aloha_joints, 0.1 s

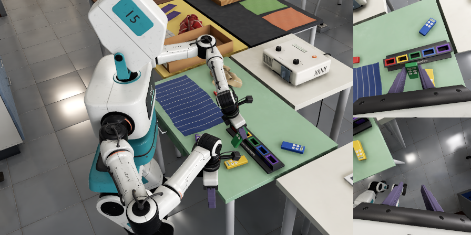R joints 80 68 -78 126 -91 95 -122, 361 -279 912, 0 0 -100, 0 -100 0, 62. L joints 91 19 -104 98 71 -89 106, 491 108 856, 26 26 -93, 44 -89 -13, 39. Torso joints 340. Base. Camera 384 -1109 1999, -10 75 -65, 99 6 -9
[1.590, 0.333, -1.808, 1.717, 1.243, -1.559, 1.857, 0.31, 1.403, 1.185, -1.356, 2.196, -1.587, 1.653, -2.138, 0.49, 0.340, 0.000, 0.000, 0.000]

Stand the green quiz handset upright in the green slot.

[1.620, 0.290, -1.883, 1.789, 1.035, -1.617, 2.046, 0.24, 1.404, 1.185, -1.355, 2.197, -1.586, 1.653, -2.137, 0.49, 0.340, 0.000, 0.000, 0.000]
